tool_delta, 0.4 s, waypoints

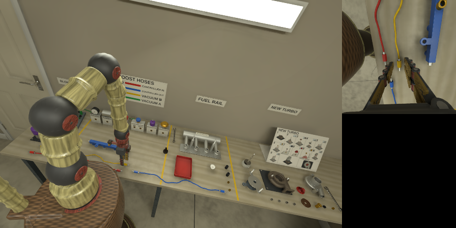R -176 964 602, 0 100 0, 15 0 99, 34. Base. Camera 1867, 10 64 76, 99 -15 0

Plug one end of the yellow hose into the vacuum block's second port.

R500500531499500500466 B500500500
